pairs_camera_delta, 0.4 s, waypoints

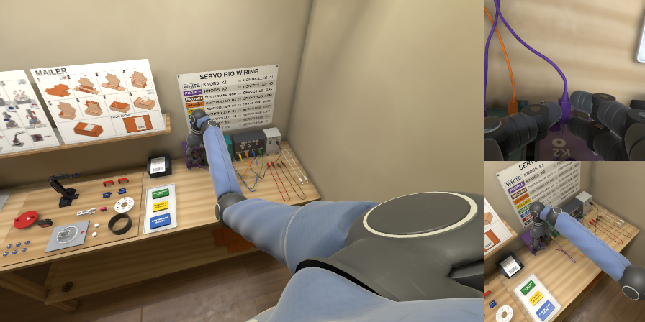R -248 -14 1190, -17 74 66, -94 9 -34, 7, tips 0 -14 176, 15 15 178, -15 14 178. Base. Head -34 45. Camera 944, 0 -70 -71

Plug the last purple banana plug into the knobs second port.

position x=+0 y=-2 z=+2 rotation rx=+0.5 ry=+0.0 rz=+0.0 grip=-7 thumb thumb_x=+0 thumb_y=+14 thumb_z=-6 index index_x=+0 index_y=-11 index_z=-4 middle middle_x=+0 middle_y=-10 middle_z=-4 | base forward=+0 left=+0 turn_left=-0.1 | head pan=+0.1 tilt=+0.0
